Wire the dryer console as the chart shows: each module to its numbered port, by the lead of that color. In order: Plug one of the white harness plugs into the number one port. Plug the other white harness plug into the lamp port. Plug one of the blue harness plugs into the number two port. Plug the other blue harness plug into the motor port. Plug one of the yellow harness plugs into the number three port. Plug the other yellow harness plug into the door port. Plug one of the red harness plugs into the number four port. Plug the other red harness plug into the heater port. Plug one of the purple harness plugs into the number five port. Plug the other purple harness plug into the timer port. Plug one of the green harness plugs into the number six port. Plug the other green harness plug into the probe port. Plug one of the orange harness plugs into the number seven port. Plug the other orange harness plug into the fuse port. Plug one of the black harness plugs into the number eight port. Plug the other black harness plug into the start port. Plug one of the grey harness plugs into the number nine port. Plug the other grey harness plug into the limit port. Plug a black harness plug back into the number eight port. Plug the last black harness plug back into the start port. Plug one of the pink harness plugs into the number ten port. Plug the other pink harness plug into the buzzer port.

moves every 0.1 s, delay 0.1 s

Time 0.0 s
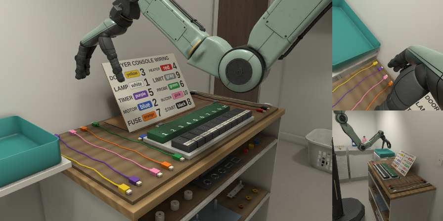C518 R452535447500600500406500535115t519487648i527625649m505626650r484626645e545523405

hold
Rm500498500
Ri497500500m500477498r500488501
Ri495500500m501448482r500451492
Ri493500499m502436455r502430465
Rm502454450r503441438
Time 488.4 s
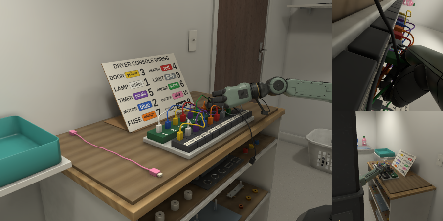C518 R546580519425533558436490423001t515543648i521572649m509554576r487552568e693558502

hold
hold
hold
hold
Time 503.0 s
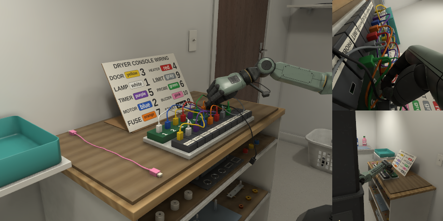C518 R547581520444577531426472439000t514545647i522573650m509554576r487551568e682554507

R501514502
R501515502499499500500
R500515502
R500516502499500500500
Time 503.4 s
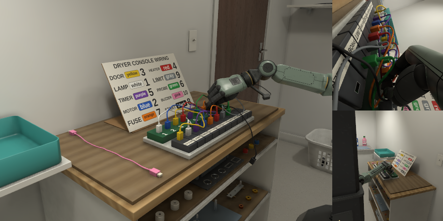C518 R547582520442575531427469439000t512546646i522574650m509554576r487551568e684554507

R500516502
hold
R499515502
hold
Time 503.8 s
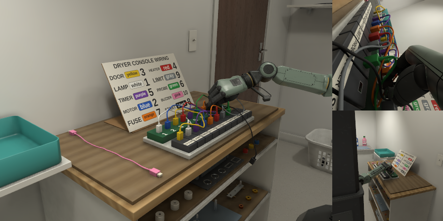C518 R547583520441575530428467439000t510548645i522575651m509554576r487551568e684555507

R499513502t512526490m500500499
R500506501500500499500t512518494i504473489m500499502r500499502
R500499501500500500500t510501500i500489496m499500507r500498507
R500499501t508490502i499500499m499499512r500497509
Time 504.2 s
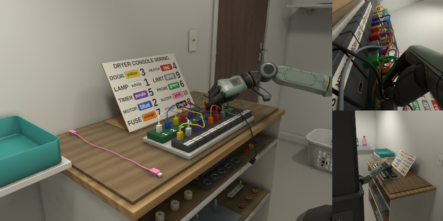C518 R547583520441575530428467439000t511548646i523575651m509554576r487551568e685555507

R501499500501499500500t508489503i498502500m500499510r500498508
R500497500505498499500t508489503i498502500m500498505r500500506
R499495499510496497500t508489503m500500502
R498491498517494495500t506490502
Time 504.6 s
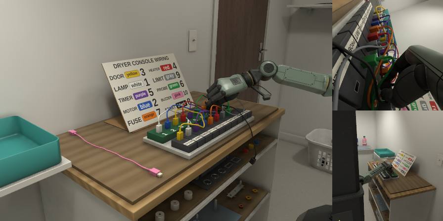C518 R547581520441574532428469437005t517540648i521577650m508552588r487548578e684555506

R498488498521493494500t504492501m500501501
R498488499518495494500
R498490499513496496500t498496500
R499495500507498497500t497499500
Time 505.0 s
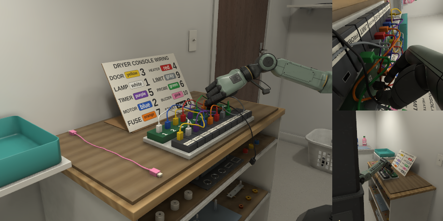C518 R546577519443568546433494426014t524532649i521577650m508552589r487549580e680553505

Rt496501500
R500499499500500500500t496502500i500499500
R500500499t497502500
Rt497503500
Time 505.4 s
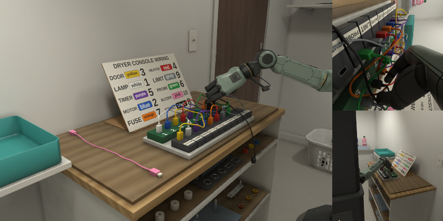C518 R546575520444566549434500425014t521532649i521577650m508552589r487549580e679552505

Rt499504500i500497500
Rt500507500i501494500
Rt501507500
Rt500507500i501494500
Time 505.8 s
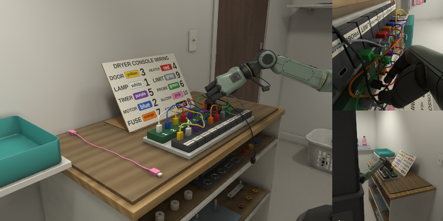C518 R546575520444566549434500425008t519536649i521574651m508553589r487549580e679552505

Rt500507499i501494499
Rt499506499i500493499
Rt499506500i500494500
Ri500498500
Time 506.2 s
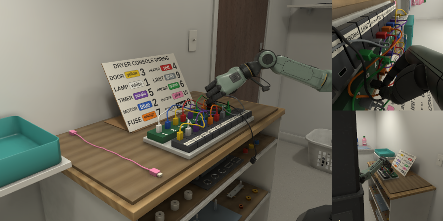C518 R546575519443566549434500425000t520544649i522568650m508553589r487549580e679552505

Rt500506499i500500499
Ri501495498
Rt502518494i504479494m500500498r500500498
Rt504529488i506467487m500500496r500500496
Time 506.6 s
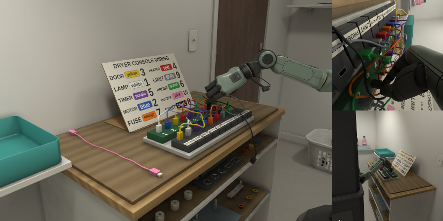C518 R546575520443566549434500425000t519547649i521569651m508553589r487549580e679552505

Rt505535483i507462481
Ri506463481m500500496r500500496
Ri507464482m500500496r500500497
Rt506530485i507468483m500500496r500500497
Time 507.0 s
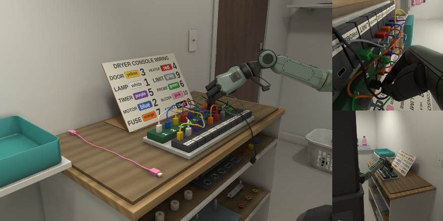C518 R546575519443566549434499425000t518552647i523561650m508553585r487549576e679552505

Rm500500496r500501497
Rm500500496r500501497
R501503500r500501497
R501504500499500500500m500500497r500501497
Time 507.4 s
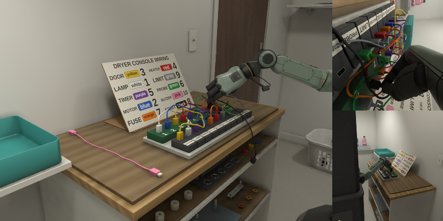C518 R546575519443566549434499425000t518553647i523561650m508553580r487550572e679552505

R501506500499500501500m500501497r500501497
R502507500498500501500
R502509500498500501500r500501499
R501511501498500501500t506529486
